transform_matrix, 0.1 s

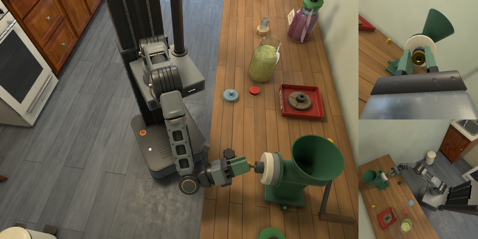R 657 76 177, 22 93 30, 53 -37 76, 29. Base. Camera 836 -194 890, -51 18 -84, 41 91 -5
matrix: -0.817 0.533 0.220 0.657 0.009 -0.370 0.929 0.076 0.576 0.761 0.298 0.177; gripper: 0.029
base: 0.000 0.000 0.000

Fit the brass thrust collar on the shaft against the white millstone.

matrix: -0.817 0.532 0.221 0.660 0.010 -0.371 0.929 0.080 0.576 0.761 0.298 0.177; gripper: 0.018
